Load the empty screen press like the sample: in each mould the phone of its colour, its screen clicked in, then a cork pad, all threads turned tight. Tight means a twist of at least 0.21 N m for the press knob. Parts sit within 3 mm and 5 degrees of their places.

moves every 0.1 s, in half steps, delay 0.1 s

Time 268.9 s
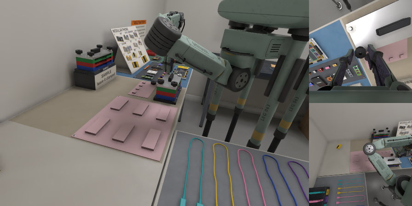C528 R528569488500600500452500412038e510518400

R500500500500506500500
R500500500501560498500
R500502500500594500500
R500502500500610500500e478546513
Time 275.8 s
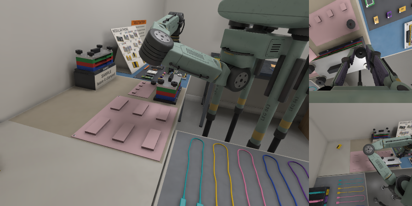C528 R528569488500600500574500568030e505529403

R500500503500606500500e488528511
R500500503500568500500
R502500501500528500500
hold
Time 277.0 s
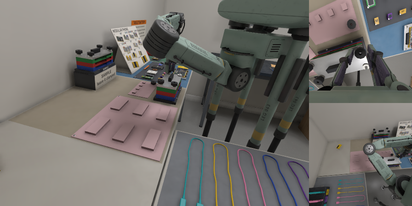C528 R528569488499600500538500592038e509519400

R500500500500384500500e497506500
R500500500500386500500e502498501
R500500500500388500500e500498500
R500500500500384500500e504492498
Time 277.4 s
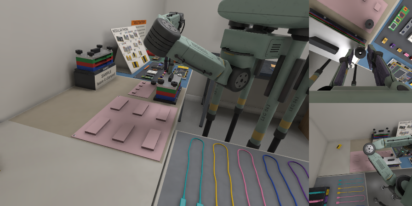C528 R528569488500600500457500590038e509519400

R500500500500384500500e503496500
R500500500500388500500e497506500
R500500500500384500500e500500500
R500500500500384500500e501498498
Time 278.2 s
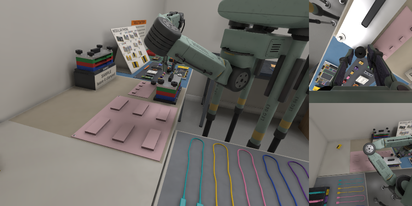C528 R528569488500600500414500448038e510518400

R500500500500396500489e501498498
R500500500500446500500
R500500500500504500500
R500500500501560498500
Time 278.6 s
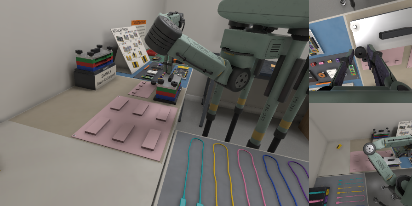C528 R528569488500600500454500411030e509519400

R500500497500594500500
R500500500500610500500e474554518
R498500499500610500496e490522505
R498500499500612500500e496510502
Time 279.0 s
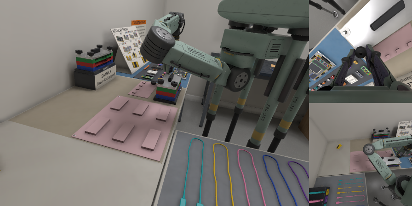C528 R528569488500600500408500460029e505528403

R498500499500608500500e500502500
R498500499500610500500e501498498
R498500499500612500500e500502500
R498500499500612500500e501498498
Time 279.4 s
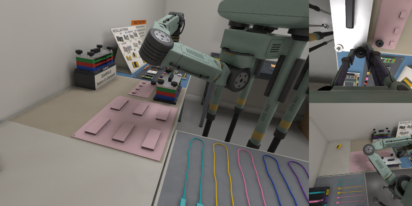C528 R528569488500600500407500538029e505528403

R497500500500610500500e498502499
R497500500500612500500e500498500
R497500500500610500500e501496498
R499500502500612500500e499502502
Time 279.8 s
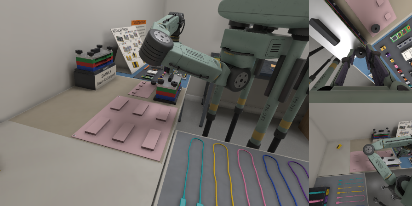C528 R528569488500600500463500593029e505528403

R499500502500610500500e500500500
R499500502500612500500e498502499
R499500502500610500500e500498500
R499500502500612500500e500498500
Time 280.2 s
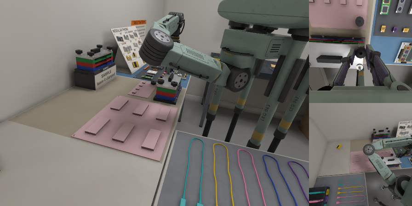C528 R528569488500600500542500591029e505528403

R499500502500610500500e499502502
R500500503500612500500e500498497
R500500503500604500500e497504503
R502500501500568500500
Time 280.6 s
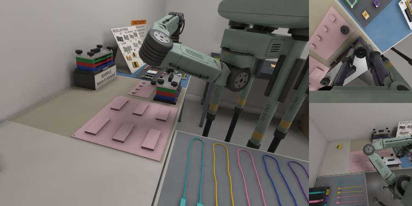C528 R528569488500600500594500533029e505529403

hold
R502500501501504498500
hold
hold
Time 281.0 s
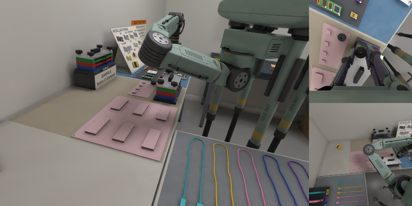C528 R528569488500600500599500514029e504530403

R502500501500456500510e509476492
R502500501500410500508
R502500501500388500500e527442481
R500500500501388498500
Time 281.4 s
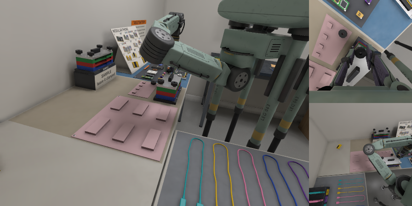C528 R528570488500600499585500552037e508522401

R500500500502390501500e513474490
R500500500500390500500e501498498
R500500500500390500500e498502499
R500500500500390500500e498504499
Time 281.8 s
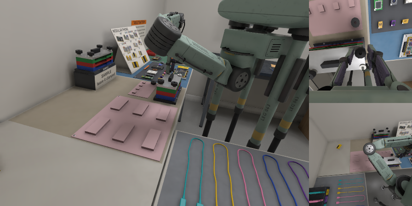C528 R528570488500600500520500598037e509519400

R500500500500390500500e498504499
R500500500500390500500e504492498
R500500500500390500500e501496498
R500500500500390500500e496508502
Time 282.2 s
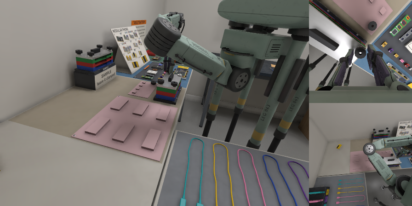C528 R528570488500600500443500582037e510519400

R500500500500390500500e500500500
R500500500500390500500e500500500
R500500500500390500500e496508502
R500500500500388500500e499502502
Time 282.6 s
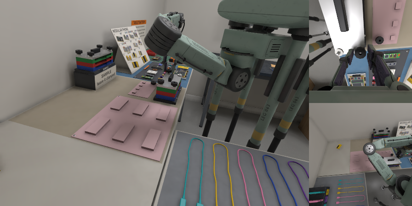C528 R528570488500600500401500517037e509520400

R500500500500388500500e500500500
R500500500500390500500e501496498
R500500500500390500500e501498498
R500500500500390500500e496506502
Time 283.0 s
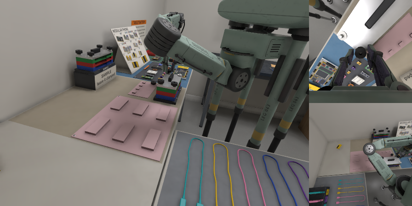C528 R528570488500600500420500440037e509519400

R500500500500390500500e500502500
R500500500500390500500e501498498
R500500500500388500500e501498498
R500500500500388500500e500500500
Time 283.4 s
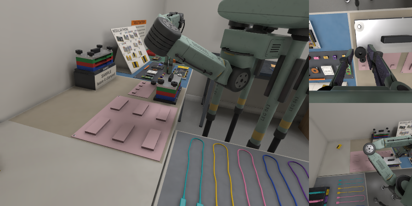C528 R528570488500600500488500401037e509519400

R500500500500390500500e497504500
R500500500500388500500
R500500500500388500500e512476495
R500500500500396500486e511482493
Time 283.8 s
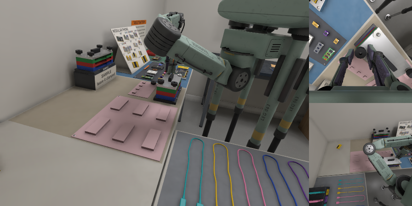C528 R528570488500600500564500423037e511516400

R500500500500446500500
R500500500500504500500
R500500500500560500500
R502500501500594500500
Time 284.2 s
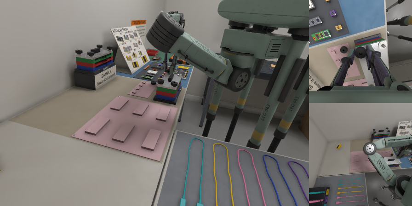C528 R528570488500600500581500441030e510518400

R500500500500610500500
R501500498501614498493e477554515
R501500498500616500504e489526507
R501500498500612500500e499504502
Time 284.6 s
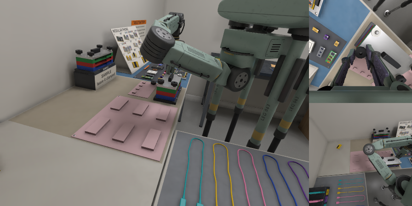C528 R528570488500600500515500401029e505528403

R501500498500610500500e499504502
R501500498500612500500e501498498
R501500498500612500500e500502500
R498500499500610500500e501500498
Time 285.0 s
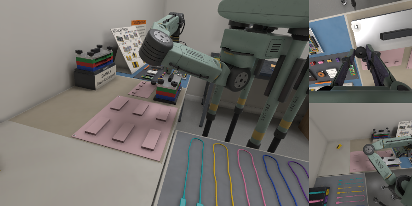C528 R528570488500600500439500421029e505528403

R498500499500612500500e501498498
R498500499500612500500e499504502
R498500499500610500500e502498501
R498500499500612500500e500502500
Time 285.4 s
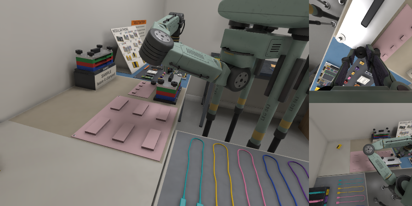C528 R528570488500600500401500489029e505528403

R498500499500612500500e500502500
R497500500500612500500e500500500
R497500500500608500500e500500500
R497500500500612500500e503494500
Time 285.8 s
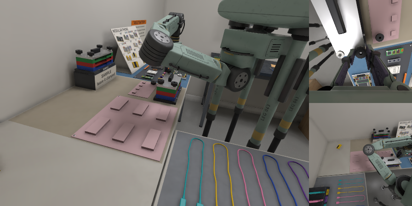C528 R528570488500600500424500565029e505529403

R497500500500610500500e500500503
R499500502500604500500e500498500
R499500502500576500500
R499500502500542500500
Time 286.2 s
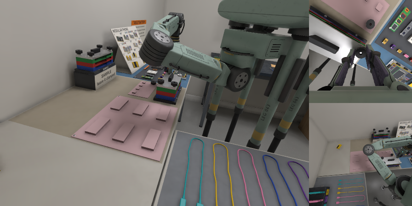C528 R528570488500600500489500599029e505529403

R499500502500518500500e499502502
hold
hold
R502500501502502501511
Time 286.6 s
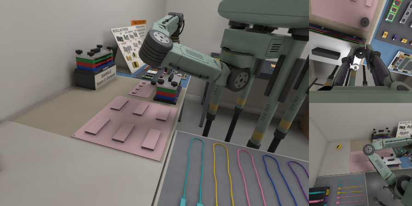C528 R528570488500600500501500600029e505529403

hold
hold
hold
hold
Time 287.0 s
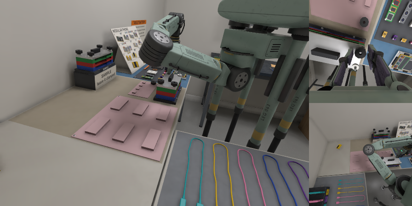C528 R528570488500600500501500600040e505529403

hold
R500500500500500500483
hold
hold
hold
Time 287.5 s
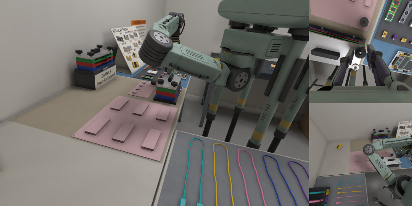C528 R528570488500600500501500600030e505529403

hold
hold
R499500502500500500493
R499500502500500500504
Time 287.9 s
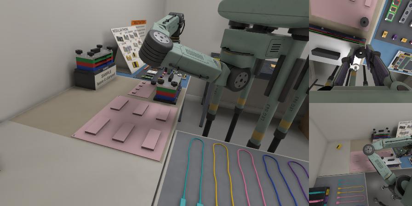C528 R528570488500600500502500600029e505529403

R499500502500504500500
R499500502500510500500e503492500
R499500502500516500500e505486497
R500500503500518500500e507484495
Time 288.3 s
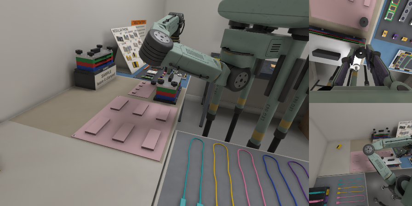C528 R528570488500600500507500600029e505528402

R502500501500514500500
R502500501
hold
hold
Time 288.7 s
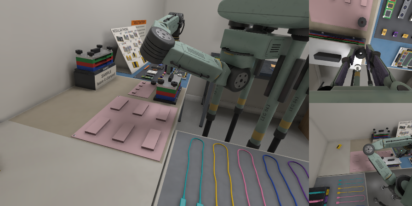C528 R528570488500600500512500599029e506527402

R502500501500514500500e499502502
R502500501500522500500
R502500501500522500500
R503500500501518498500
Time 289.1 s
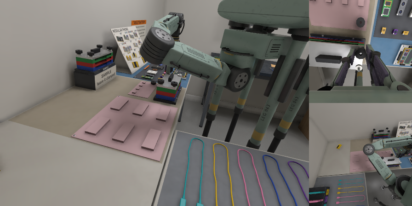C528 R528570488500600500522500598029e505527403

R503500500501512498500
hold
hold
R503500500500516500490
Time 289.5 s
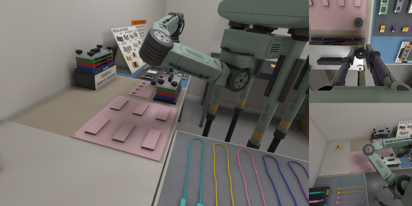C528 R528570488500600500526500597029e505528403

R503500500500530500500e496508505
R506500500498534499500e502492501
R504500498498532499500e507482495
R504500498498528499500
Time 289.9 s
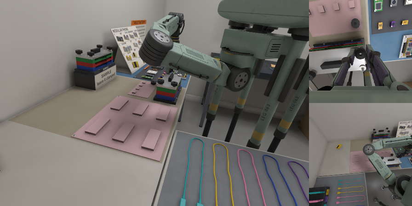C528 R528570488499600500544500590028e505527402

R504500498498524499500e500500500
hold
hold
hold
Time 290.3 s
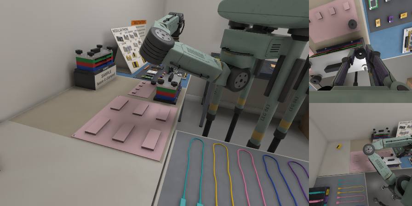C528 R528570488500600500552500586028e506527402

R504500498500506500511
hold
hold
hold
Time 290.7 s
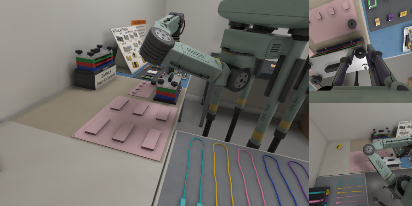C528 R528570488499600500553500585040e506527402

hold
hold
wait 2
R500492500500492500500
R500484500500482500500
